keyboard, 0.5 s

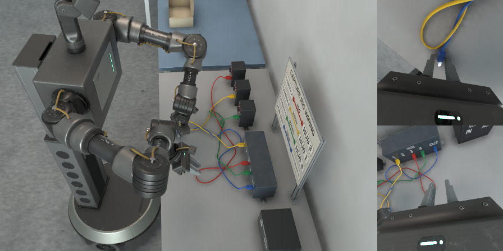R 38 1162 721, 63 77 0, 0 0 -100, 25. L -45 1337 1038, -12 96 24, 46 27 -85, 25. Base. Camera 2139, 0 78 63, 100 0 0

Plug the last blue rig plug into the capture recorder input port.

L> x25
